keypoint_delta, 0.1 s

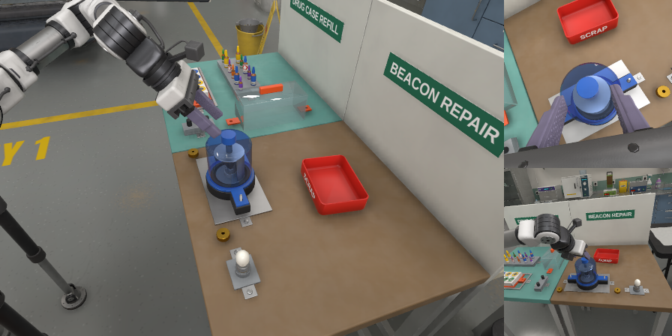R -72 362 532, 63 78 2, 2 0 -100, 54. Camera 1322, 1 68 74, 100 -1 0

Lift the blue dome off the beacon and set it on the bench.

R515517502
